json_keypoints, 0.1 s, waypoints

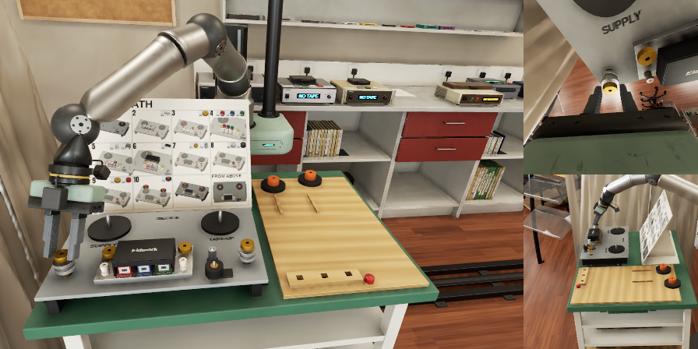R 715 -360 100, 45 -13 -88, 27 96 0, 32. Base. Camera 1234 -108 509, -88 17 -45, 16 99 5
{"arm": {"points": [660.8, -344.4, 205.5, 708.1, -385.1, 99.7, 722.3, -334.7, 99.6]}, "base": [0.0, 0.0, 0.000]}

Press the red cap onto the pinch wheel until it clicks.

{"arm": {"points": [658.3, -343.5, 222.6, 705.5, -383.8, 116.6, 719.5, -333.4, 116.6]}}
